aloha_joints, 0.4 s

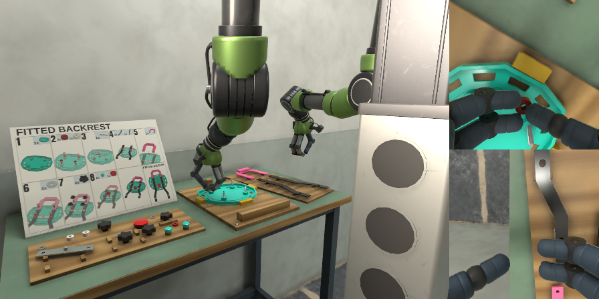R joints 12 -3 95 -41 -78 -107, 448 -381 116, 1 -5 -100, -14 99 -5, 24, tips 0 -21 129, 12 20 131, -12 20 131. L joints -33 4 76 -42 -61 -107, 484 42 46, 5 2 -100, 90 43 5, 2, tips 0 10 129, 12 -11 130, -12 -8 130. Torso joints 813. Base. Camera -286 511 355, 81 -56 -19, -57 -82 0
[-0.577, 0.061, 1.335, -0.727, -1.071, -1.866, 0.02, 0.000, 0.010, 0.129, 0.012, -0.011, 0.130, -0.012, -0.008, 0.130, 0.215, -0.049, 1.664, -0.714, -1.364, -1.864, 0.19, 0.000, -0.021, 0.129, 0.012, 0.020, 0.131, -0.012, 0.020, 0.131, 0.813, 0.000, 0.000, 0.000]

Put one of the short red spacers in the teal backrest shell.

[-0.743, -0.003, 1.430, -0.801, -1.189, -1.741, 0.00, 0.000, 0.008, 0.128, 0.012, -0.010, 0.129, -0.012, -0.007, 0.130, 0.214, -0.047, 1.662, -0.715, -1.364, -1.863, 0.19, 0.000, -0.021, 0.129, 0.012, 0.020, 0.131, -0.012, 0.020, 0.131, 0.813, 0.000, 0.000, 0.000]
